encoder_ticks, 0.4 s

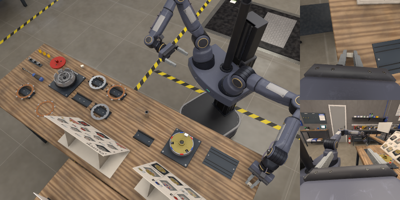R joints 24 19 25 109 53 88 54, 344 -58 283, -31 95 -7, 94 32 9, 110. L joints 100 59 87 77 111 -55 -16, 417 669 27, 53 9 -85, 16 -99 0, 20. Torso joints 524. Base. Camera 946 697 1329, -24 -49 -84, -84 53 -7
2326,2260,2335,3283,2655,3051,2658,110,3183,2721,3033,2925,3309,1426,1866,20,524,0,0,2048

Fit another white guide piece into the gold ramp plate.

2326,2260,2335,3283,2655,3051,2658,110,3183,2703,3045,2924,3322,1410,1870,14,524,0,0,2048
